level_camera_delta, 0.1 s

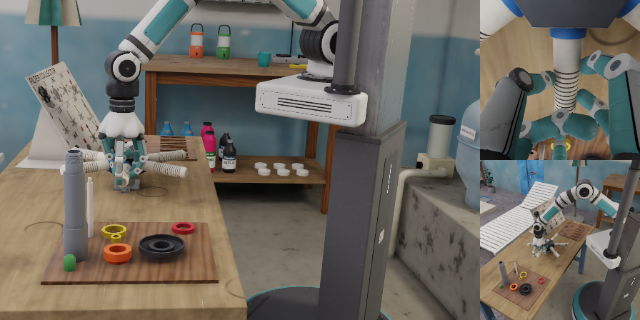R -263 413 1305, -1 100 -3, 69 -2 -72, 56, tips 0 -20 149, 41 -11 148, 18 20 147, -36 49 147, 20 7 93. Base. Camera 482, 2 27 96, 100 -6 0

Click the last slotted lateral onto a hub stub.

R501502502500500499485t500503497i488501497m495489495r509489499l500500500 B500500500
